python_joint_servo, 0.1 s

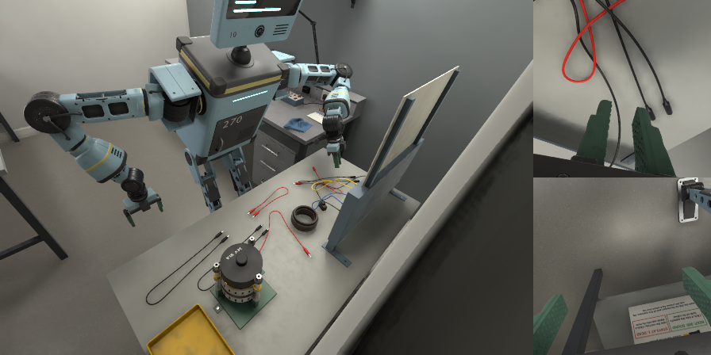R joints 85 108 -147 130 -165 32 -119, 30 -447 716, -1 2 -100, 0 100 2, 110. L joints 114 70 -118 130 48 -67 90, 424 338 865, 38 11 -92, -31 95 -1, 22. Torso joints 444. Base. Camera 811 -597 1563, -50 56 -66, 69 72 9
right.servo_j([1.484, 1.893, -2.558, 2.272, -2.872, 0.553, -2.071])
right.gripper.move(0.110)
left.servo_j([1.996, 1.226, -2.063, 2.272, 0.838, -1.171, 1.574])
left.gripper.move(0.022)
torso.move(0.444)
base.move(0.000, 0.000, 0.000)

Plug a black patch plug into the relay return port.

right.servo_j([1.485, 1.890, -2.560, 2.270, -2.872, 0.553, -2.070])
left.servo_j([1.982, 1.223, -2.068, 2.200, 0.775, -1.222, 1.757])
